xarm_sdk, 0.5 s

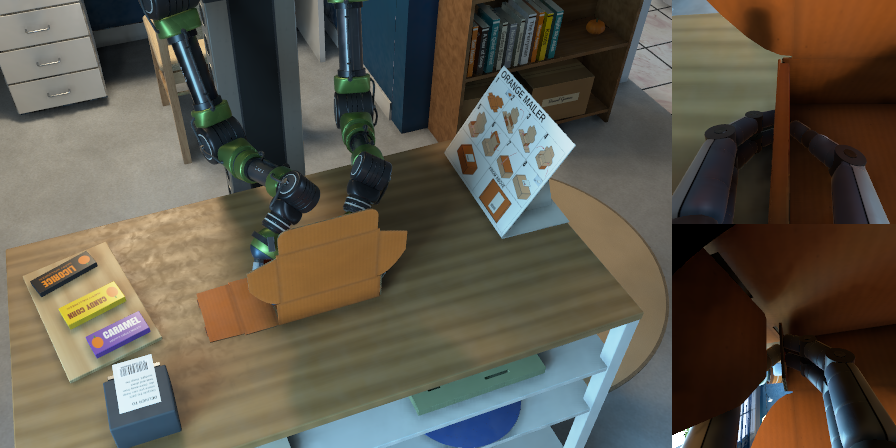R 698 -166 34, 71 -14 -69, 19 98 0, 0, tips 0 -8 144, 12 6 145, -12 6 145. L 700 54 23, 73 6 -68, -3 -99 -12, 8, tips 0 13 144, 12 -11 145, -12 -12 145. Base. Camera 1704 -360 1241, -68 22 -70, 33 94 -2
right.set_servo_cartesian([697.8, -166.2, 34.0, -179.7, 46.1, 169.2])
right.set_gripper_position(0)
right.move_thumb(0.0, -7.8, 144.0)
right.move_index(11.5, 5.9, 145.4)
right.move_middle(-11.5, 5.8, 145.1)
left.set_servo_cartesian([700.0, 53.9, 22.8, -169.8, -45.9, -9.3])
left.set_gripper_position(51)
left.move_thumb(0.0, 13.1, 143.9)
left.move_index(11.5, -11.5, 145.1)
left.move_middle(-11.5, -11.7, 144.8)
base.move(0.0, 0.0, 0.0)

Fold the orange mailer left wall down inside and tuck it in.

right.set_servo_cartesian([698.3, -166.2, 29.5, -179.5, 45.8, 169.2])
right.move_thumb(0.0, -9.6, 144.2)
right.move_index(11.5, 7.6, 145.5)
right.move_middle(-11.5, 7.5, 145.2)
left.set_servo_cartesian([699.7, 54.1, 16.3, -169.8, -45.9, -9.4])
left.set_gripper_position(0)
left.move_thumb(0.0, -13.6, 129.0)
left.move_index(11.5, 7.7, 135.9)
left.move_middle(-11.5, 5.6, 136.5)
base.move(-0.1, -0.1, 0.0)
